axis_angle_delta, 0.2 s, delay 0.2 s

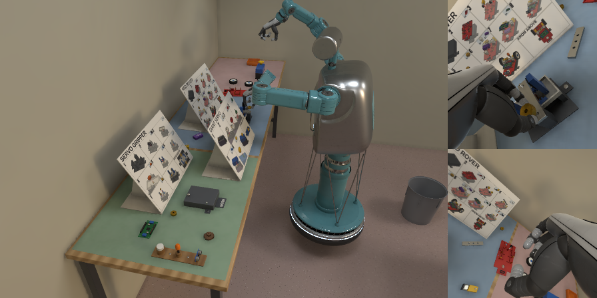R 520 -249 423, 0 0 -100, 100 0 0, 19, tips 17 23 106, 17 71 107, 6 43 74. L 553 -10 97, -1 1 -100, -99 -14 1, 10, tips 16 -29 124, 16 -62 125, 7 -45 63. Base. Camera 5 1699 996, 32 -76 -56, -93 -38 -2

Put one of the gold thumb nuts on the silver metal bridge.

right position: 0.0 0.0 0.0; thumb: 0.0 0.0 0.0; index: -0.1 0.0 0.0; middle: 0.0 0.0 0.0
left position: 0.1 0.0 -0.3; rotation: 0.45 -0.88 -0.14 0.4; gripper: 0.0; thumb: 0.1 -1.3 -0.4; index: 0.2 1.2 -0.4; middle: 0.0 0.0 0.0
base: 0.0 0.0 0.0
